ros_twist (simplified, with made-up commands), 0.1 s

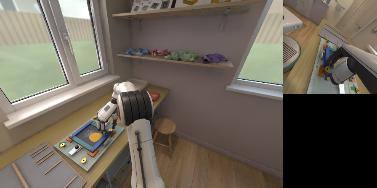R 558 -113 867, 2 0 -100, -3 100 0, 37, tips 21 37 177, 33 95 178, 8 95 178, -14 57 94, -30 55 85. Base. Camera 9 94 1452, 64 -59 -49, -68 -73 0

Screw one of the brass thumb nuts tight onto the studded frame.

twist: {linear: {x: -0.003, y: -0.003, z: 0.001}, angular: {x: 0.00, y: 0.00, z: 0.00}}
gripper: {position: 0.037}
thumb: {thumb_x: 0.000, thumb_y: 0.000, thumb_z: 0.000}
index: {index_x: 0.000, index_y: 0.000, index_z: 0.000}
middle: {middle_x: 0.000, middle_y: 0.000, middle_z: 0.000}
ring: {ring_x: 0.000, ring_y: 0.000, ring_z: 0.000}
little: {little_x: 0.000, little_y: 0.000, little_z: 0.000}
cmd_vel: {linear: {x: 0.000, y: 0.000}, angular: {z: 0.00}}
